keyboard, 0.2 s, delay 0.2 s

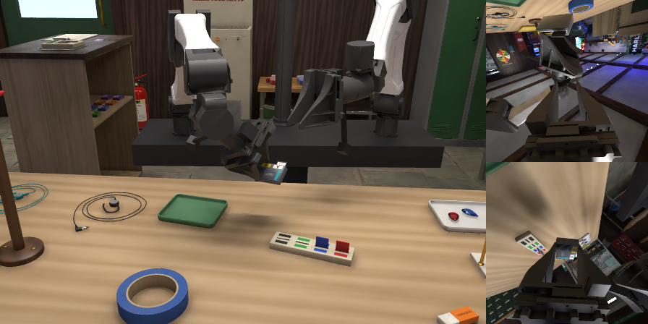R 36 363 821, 72 68 11, 43 -58 69, 39. L 111 270 839, -83 6 -56, 56 -5 -83, 34. Camera 484, 0 39 92, 100 0 0

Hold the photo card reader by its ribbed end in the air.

R> a14 r5 s5 i4 e5 l2 x10 L> a11 f7 s4
